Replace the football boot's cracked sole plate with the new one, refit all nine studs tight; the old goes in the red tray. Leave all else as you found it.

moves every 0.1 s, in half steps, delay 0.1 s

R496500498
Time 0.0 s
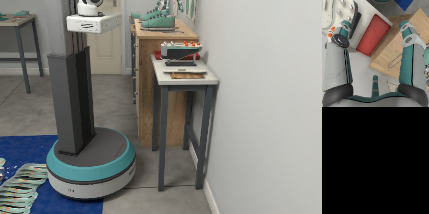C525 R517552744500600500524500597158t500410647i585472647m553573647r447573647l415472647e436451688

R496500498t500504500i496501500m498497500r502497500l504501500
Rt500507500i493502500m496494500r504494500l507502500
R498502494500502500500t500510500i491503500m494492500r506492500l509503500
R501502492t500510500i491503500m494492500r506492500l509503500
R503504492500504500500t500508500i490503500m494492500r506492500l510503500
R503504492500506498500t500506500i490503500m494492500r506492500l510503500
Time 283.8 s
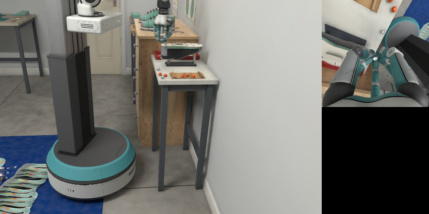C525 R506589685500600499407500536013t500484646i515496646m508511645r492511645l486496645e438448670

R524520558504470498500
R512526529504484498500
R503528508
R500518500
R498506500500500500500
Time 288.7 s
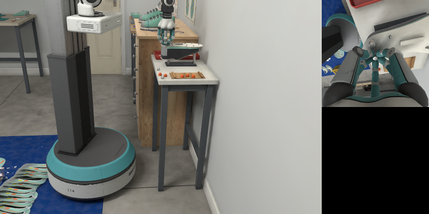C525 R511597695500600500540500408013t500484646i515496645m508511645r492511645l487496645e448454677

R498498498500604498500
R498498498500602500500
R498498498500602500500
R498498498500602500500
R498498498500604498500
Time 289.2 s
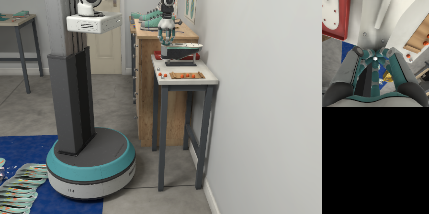C525 R511597696500600500438500421012t500484646i515496645m508511645r492511645l487495645e448454677

R498496498500584498500t500506497i491501495m496493495r505494496l509502495
R498490498500542500500t500501500i499500500m500499500r501499500l501500500
R498488498500492500500t500499500i501500500m500501500r499500500l500499500
R498492498500440500500t500499500m500501500r499501500l499500500
R498498498500408500500i501500500
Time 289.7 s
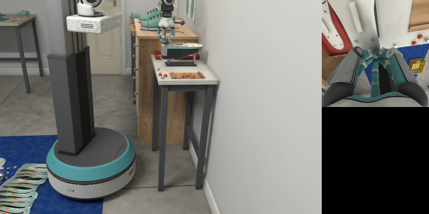C525 R511595696500600500420500440012t500484645i514496645m507511645r492510645l487495645e446453677

R498500498500400500500i501499501m502502501r499502501l498500501
R496500498500398500500t500499501i501499501r499503501l498499501
R496500498500398500500i502499501m502502501r498503501l497499501
R496500498500398500500t500499501m502502501
R496502498500398500500
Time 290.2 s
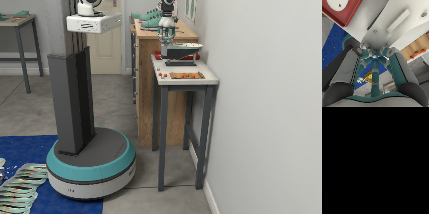C525 R511594696500600500502500400017t500483646i516495646m509513646r490514646l484495646e446453677

R496502500500398500500i500499500
R496500500500398500500
R498500498500398500500
R498500498500398500500
R498500498500398500500
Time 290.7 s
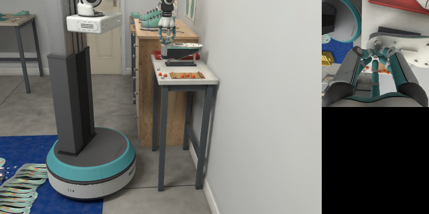C525 R511595696500600500584500445019t500482647i517494646m510514646r489514646l483495646e446453677

R496500498500398500500
R496502498500398500500
R498502498500398500500
R498500498500398500500
R498500498500398500500
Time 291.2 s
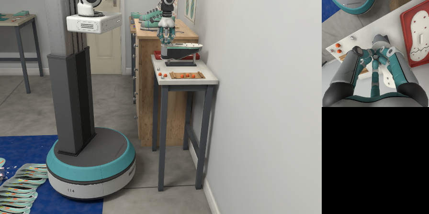C525 R511595696500600500593500538019t500482647i517494646m510514646r489514646l483495646e446453677

R496500498500398500500
R496500498500398500500
R496500498500398500500
R498500498500398500500
R498500498500398500500
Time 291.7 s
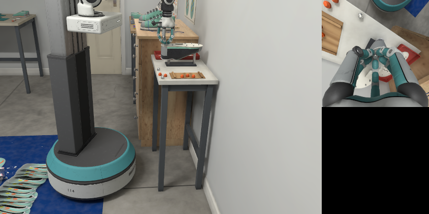C525 R511595696500600500521500598019t500482647i517494646m510514646r489514646l483495646e446453677

R498502498500398500500
R496502498500398500500
R496500498500398500500
R496500500500396500500
R498500500500396498500
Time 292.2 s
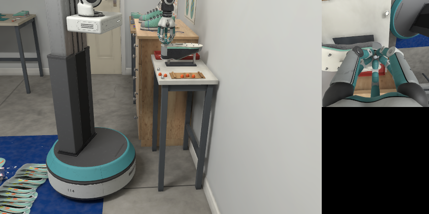C525 R511595696500600500432500573019t500482647i517494646m510514646r489514646l483494646e446453677

R498502498500398498500
R496502498500400500500
R496502498500422500500
R498502498500462500500
hold
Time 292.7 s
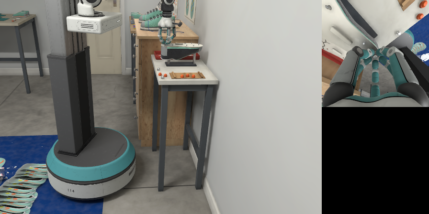C525 R511595696500600500400500498019t500482647i517494646m510514646r489514646l483495646e446453677

hold
hold
R496504498t500503500i497501500m498498500r502498500l503501500
R496508498500506500500t500503498i496502498m498497498r502497498l504501498
R498508498500542500500t500511494i485505491m491487491r509488491l515505491
R498502498500582500500t500499501i499500501m499499501r501499501l500500501
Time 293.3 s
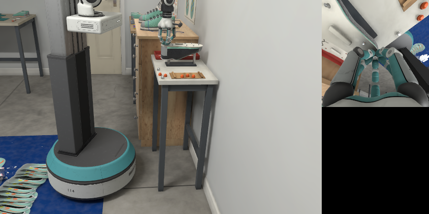C525 R511596696500600499400500503014t500485646i514496645m509512645r491512645l486495646e447454677

R496502498500600498500t500503499i496501498m498497499r502497499l505501498
R496504498500602498500i496502498m497497498r502497498l505501497
R496506498500602500500t500505498i495502497m497496497r503496497l507502496
R498504498502604500500i495503497m496496497
R498504498500604500500t500504498i494503497m495495497r504494497l508502497
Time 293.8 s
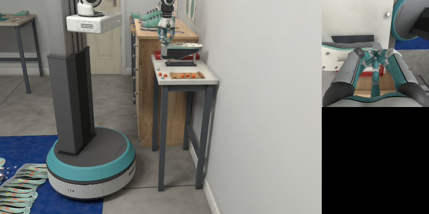C525 R511596696500600500443500582009t500487645i511495644m508509644r493510644l487496645e447454677

R498504498500602500500t500505497i492504496m494494496r504493496l509502496
R498506498500602498500t500506497i491504495m493493495r505492495l510502495
R496506498500604498500t500506496i490505494m492492493r505491494l510503494
R498506498500602500500t500507496i489505493m491491492r506490493l511503493
R498506498500602500500i488505492m491490491r507489492l512504492
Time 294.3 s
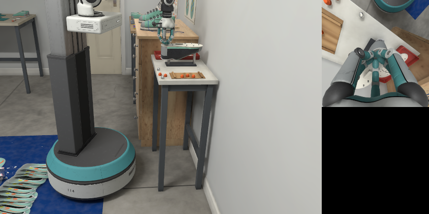C525 R511596696500600500544500590008t500488645i511496645m508509645r493510644l488497645e447454677

R498506498500604500500m491490492r507489493
R498506498500602498500i488506493l511503493
R498506498500602498500
R496506498500604500500m490491492r507490493
R498506498500604500500
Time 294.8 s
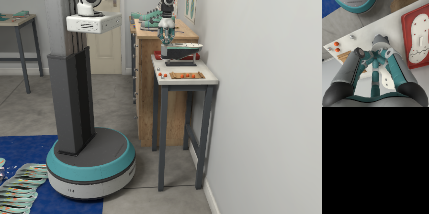C525 R511596696500600500599500514008t500488645i511495645m508509645r493510644l489497645e447454677

R498506496500602500500
R496506496500602500500i489507493m491491492r507491493l510504494
R496506496500602500500m491491493
R496506498500602500500
R496506498498604500500i490507493m492492493
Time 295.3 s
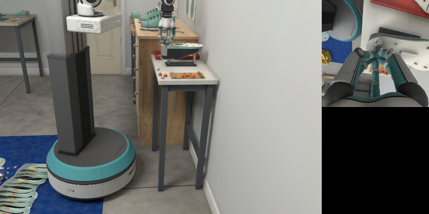C525 R511596696500600500568500427008t500488645i511495645m508509645r493510644l488497645e447454677

R496506498498604500500
R496506496500602500500
R496506496500602500500
R496506496500602500500
R496506498500602500500
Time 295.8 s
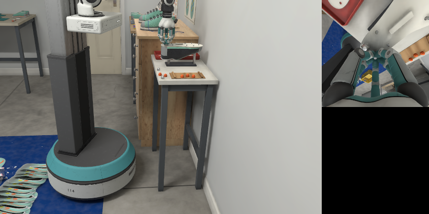C525 R511596696500600500488500401008t500488645i511495645m508509645r493510644l488497645e447454677

R496506498500604500500
R496506498500604500500
R496504498500592500500t500504498i493506495m494494495r506493495l507502496
R496502498500556500500t500501500i498502499m498498499r502498499l502501499
R496498498500510500500t500499500i501500500m500501500r499500500l499500500
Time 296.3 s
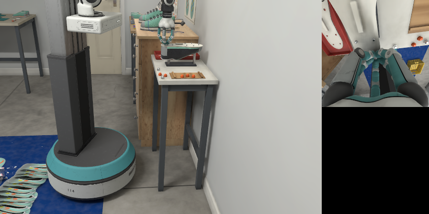C525 R511596696500600500415500447008t500488645i511496645m508510645r493510645l488497645e447454677

R496496498500456500500m501501500r499501500
R496496498500416500500t500499500i501500500
R496496498500400500500t500499500i501499500m501501500l499500500
R496498498500396500500t500498500i502499500r499501500l498499500
R498500498500396500500t500497501i503499501m501502501r498502501l497498501
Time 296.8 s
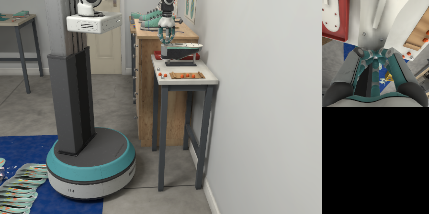C525 R511595696500600499459500409012t500486645i513495645m509511645r492511645l487497645e446453677

R498502498500398500500i503500501m501503501
R498502498500398500500t500498501m501503501r498502501l498499501
R496502498500398500500i502500501m501502501r499501501
R496500498500398500500t500499500r499501501
R498500498500398502500
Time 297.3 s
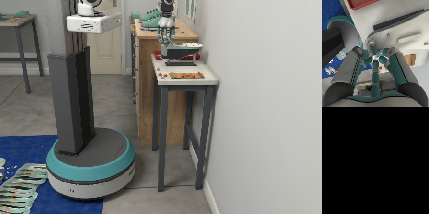C525 R511595696500600499552499415018t500483646i516495646m510514646r490514646l484495646e446453677

R498500498500398502500
R498502498502398500500
R496500498502398500500
R496500498500398500500
R498500498500398500500
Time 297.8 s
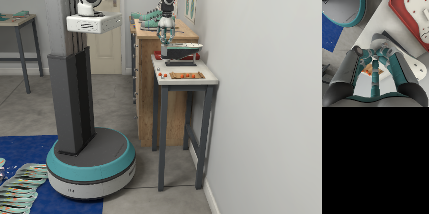C525 R511595696500600500600500494019t500483646i516495646m510514646r490514646l484495646e446453677

R498502498500398500500
R498502498500398500500
R496500498500398500500
R496500500500398500500
R496500500500398500500
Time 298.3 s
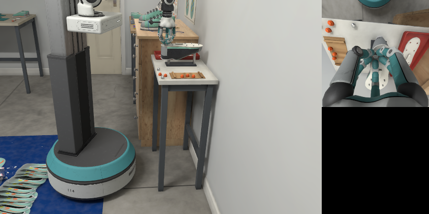C525 R511595696500600500561500579019t500483646i516495646m510514646r490514646l484495646e446453677

R498500498500398500500
R498500498500398500500
R496502498500398500500
R496502498500398500500
R498500498500398500500
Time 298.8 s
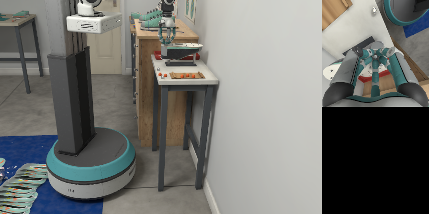C525 R511595696500600500469500595019t500483646i516495646m510514646r490514646l484495646e446453677

R498500498500398500500
R496500498500398500500
R496502498502398500500
R498502498502398500500
R498502498500410500500
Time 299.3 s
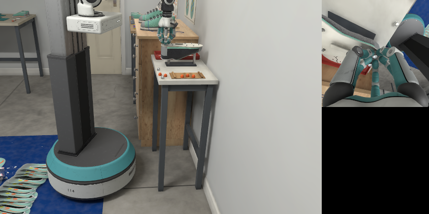C525 R511595696500600500404500529019t500483646i516495646m510514646r490514646l484495646e446453677

R496502498500450498500
R496502498500484498500
hold
hold
R498506500t500502500i498501500m499499500r501498500l501500500
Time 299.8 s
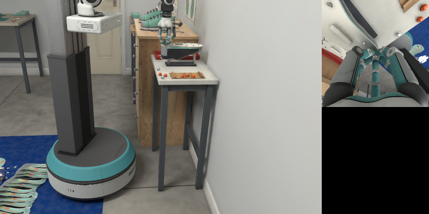C525 R511595695500600500400500496019t500483646i516495646m510514646r490514646l484495646e446453677

R498510500502508500500t500502499i497501499m499498499r502498499l502501499
R498506498502544500500t500510495i486505492m492488493r509488492l513504493
R498502498500582500500t500502500i498500500m499499500r500500501l501500500
R496502498500598500500t500502499i495502497m497497498r503494497l504501498
R496504498500602500500
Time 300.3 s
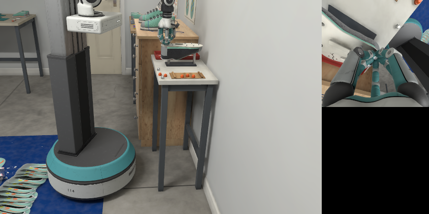C525 R511596696500600500407500537011t500486645i513495646m508510645r493511645l488496644e447454677

R498504498500604500500
R498504498500604500500i496502498m498499499r501496498
R498504498500602500500t500502499r501497499
R498504498500602500500
R498504498500602500500
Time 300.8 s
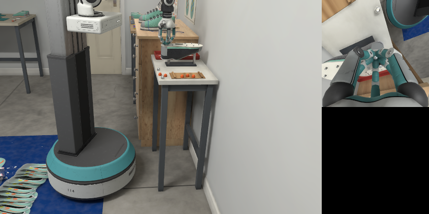C525 R511596696500600500478500598010t500486645i512496645m508510644r493510645l488496644e447454677

R498504498500602500500
R496504498500604500500r500497499l502500499
R496504498500604500500
R498504498500602500500
R498504498500602500500
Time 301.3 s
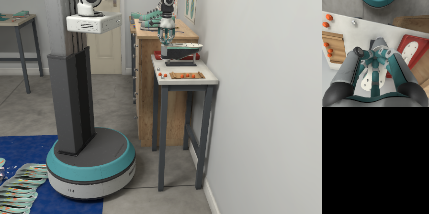C525 R511596696500600500568500573010t500486645i512496645m508510644r493510645l488496644e447454677

R496504498500602500500
R496504498500602500500
R496504498500604500500
R496504498500604500500
R496504498502602500500
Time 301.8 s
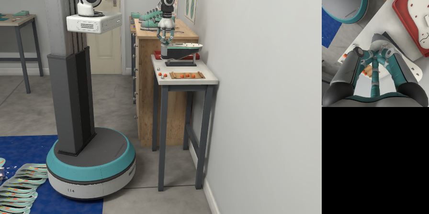C525 R511596696500600500599500485010t500486645i512496645m508510644r493510645l488496644e447454677

R496504498502602500500
R496504498500604500500
R496504498500604500500
R496504498500602500500
R496504498500602500500
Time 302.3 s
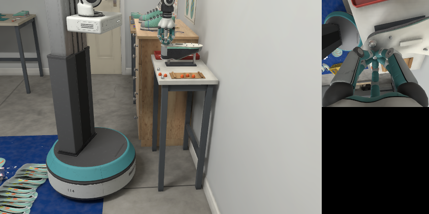C525 R511596696500600500544500410010t500486645i512496645m508510644r493510645l488496644e447454677

R496504498502602500500
R496504498502604500500
R496506498500604500500m498500500
R496506498500602500500
R498504498500602500500
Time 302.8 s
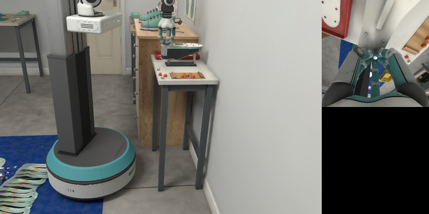C525 R511596696500600500451500413010t500486645i512496645m508510644r493510645l488496644e447454677

R498504498500594500500i497501498m499500499r500498499
R496500498500556498500t500501500i499500500m500500499r500499500l501500500
R496496498500508498500t500499500i501500500m501500500r500500499l500499500
R496494500500456500500r500501500l499500500
R498496498500416500500
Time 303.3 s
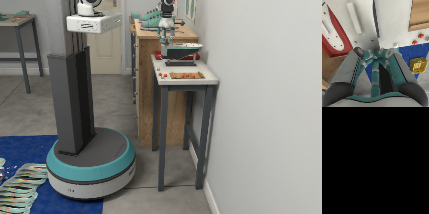C525 R511595696500600500417500444011t500486645i513496645m508511644r492510645l487495645e447453677

R498498498500400500500l500501500
R496500498500398500500t500498501i502499501m501502501r498502501l499500501
R496500498500398500500i503499501m501503501r498503501l498499501
R496500498500398500500t500497501i503499501r498503501l497499501
R498500498500398500500t500498501i503499501m501502501r499502501
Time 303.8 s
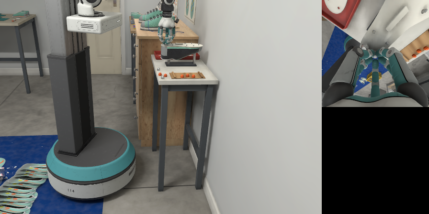C525 R511595696500600500496500400015t500484646i515495646m509513645r491513645l486495645e446453677

R498500498500398500500m501501501r499501501l498499501
R498502498500398500500m501501501
R496502498500398500500
R496500498502398500500
R498500500502398500500
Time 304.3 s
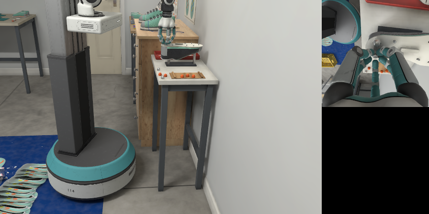C525 R511595696500600500580500440019t500482646i517494646m510514646r490514646l483494646e446453677

R498500498500398500500
R498502498500398500500
R496500498500398500500
R496500498500398500500
R498500498500398500500
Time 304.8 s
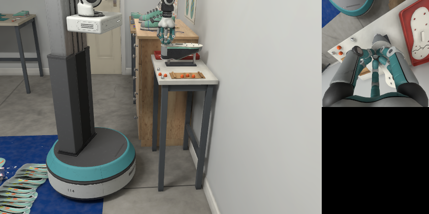C525 R511595696500600500595500532019t500482646i517494646m510514646r490514646l483494646e446453677

R498502498500398500500
R496502498500398500500
R496500498500398500500
R498500500500398498500
R498500500500398498500
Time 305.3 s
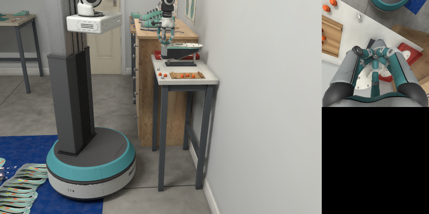C525 R511595696500600500527500596019t500482646i517494646m510514646r490514646l483494646e447453677

R496500498500398500500
R496500498500398500500
R498500498500398500500
R498500498500398500500
R498502498500398500500
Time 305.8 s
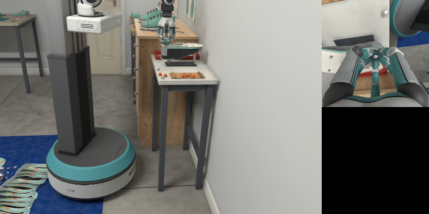C525 R511595696500600500436500577019t500482646i517494646m510514646r490514646l483494646e446453677

R496502498500398500500
R496502498500396500500
R496504498500410500500
R498510498500450500500
R498512498t500502500i498501500m499498500r501498500l502501500
